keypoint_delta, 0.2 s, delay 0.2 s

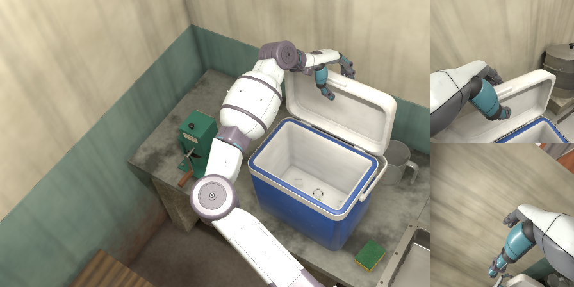R 526 746 553, -59 -5 80, 81 -5 59, 119, tips 21 -14 152, 30 130 154, 6 130 155. L 193 1154 1036, 37 91 -18, -71 14 -69, 61, tips 22 -20 153, 30 -106 155, 6 -97 155. Camera 1677, -13 79 59, 99 16 0

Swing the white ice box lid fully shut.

R499500500501500501501500501 L445505422514507535490498533t500493500i500508500m500498499
